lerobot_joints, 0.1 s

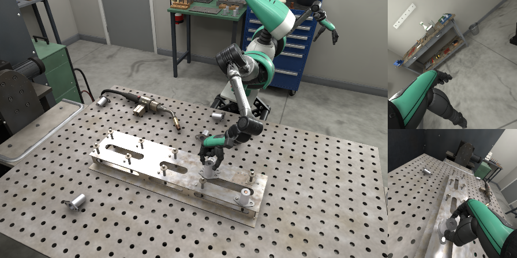R joints 29 132 -66 71 -73 94 -40, 48 -777 195, -5 -22 -98, -98 19 1, 16, tips 15 24 124, 15 66 125, 7 45 63, -10 42 56, -22 42 51. L joints 5 62 54 120 76 -108 6, 367 469 226, 0 0 -100, -100 0 0, 96, tips 15 12 123, 21 -106 124, 4 -106 125, -13 -107 122, -28 -104 102. Torso joints 211. Base. Camera 254 -1409 916, -30 71 -64, 92 39 0
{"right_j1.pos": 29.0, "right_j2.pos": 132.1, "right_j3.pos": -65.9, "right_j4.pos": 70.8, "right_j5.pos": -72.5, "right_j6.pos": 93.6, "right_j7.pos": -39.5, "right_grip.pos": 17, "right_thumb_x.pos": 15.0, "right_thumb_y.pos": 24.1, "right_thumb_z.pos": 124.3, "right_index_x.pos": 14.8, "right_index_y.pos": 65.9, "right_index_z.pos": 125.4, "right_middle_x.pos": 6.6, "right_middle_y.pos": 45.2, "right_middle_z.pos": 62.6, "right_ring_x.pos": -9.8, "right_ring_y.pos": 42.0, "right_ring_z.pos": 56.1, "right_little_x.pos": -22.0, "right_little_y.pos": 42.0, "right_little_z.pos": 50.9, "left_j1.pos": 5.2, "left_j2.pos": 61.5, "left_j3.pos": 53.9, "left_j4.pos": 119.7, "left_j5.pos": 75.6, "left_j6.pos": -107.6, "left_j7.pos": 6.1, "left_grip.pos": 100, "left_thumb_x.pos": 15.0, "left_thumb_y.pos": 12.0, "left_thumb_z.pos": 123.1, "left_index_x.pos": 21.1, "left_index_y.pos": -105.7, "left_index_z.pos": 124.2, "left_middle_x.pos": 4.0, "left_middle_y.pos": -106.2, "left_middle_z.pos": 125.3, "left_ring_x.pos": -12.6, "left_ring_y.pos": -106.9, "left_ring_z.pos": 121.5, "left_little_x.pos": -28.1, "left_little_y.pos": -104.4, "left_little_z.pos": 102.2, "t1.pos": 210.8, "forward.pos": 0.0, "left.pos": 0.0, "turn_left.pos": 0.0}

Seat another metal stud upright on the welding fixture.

{"right_j1.pos": 30.1, "right_j2.pos": 130.7, "right_j3.pos": -69.2, "right_j4.pos": 69.3, "right_j5.pos": -72.2, "right_j6.pos": 92.4, "right_j7.pos": -39.2, "right_grip.pos": 2, "right_thumb_x.pos": 16.2, "right_thumb_y.pos": 40.5, "right_thumb_z.pos": 120.4, "right_index_x.pos": 17.5, "right_index_y.pos": 49.3, "right_index_z.pos": 120.5, "right_middle_x.pos": 6.6, "right_middle_y.pos": 44.4, "right_middle_z.pos": 63.2, "right_ring_x.pos": -9.9, "right_ring_y.pos": 41.8, "right_ring_z.pos": 56.4, "right_little_x.pos": -21.5, "right_little_y.pos": 41.6, "right_little_z.pos": 51.1, "left_j1.pos": 5.2, "left_j2.pos": 61.5, "left_j3.pos": 53.8, "left_j4.pos": 119.6, "left_j5.pos": 75.5, "left_j6.pos": -107.5, "left_j7.pos": 6.1, "left_grip.pos": 100, "left_thumb_x.pos": 15.0, "left_thumb_y.pos": 12.0, "left_thumb_z.pos": 123.1, "left_index_x.pos": 21.1, "left_index_y.pos": -105.7, "left_index_z.pos": 124.2, "left_middle_x.pos": 4.0, "left_middle_y.pos": -106.2, "left_middle_z.pos": 125.3, "left_ring_x.pos": -12.6, "left_ring_y.pos": -106.9, "left_ring_z.pos": 121.5, "left_little_x.pos": -28.1, "left_little_y.pos": -104.4, "left_little_z.pos": 102.2, "t1.pos": 210.8, "forward.pos": 0.0, "left.pos": 0.0, "turn_left.pos": 0.0}
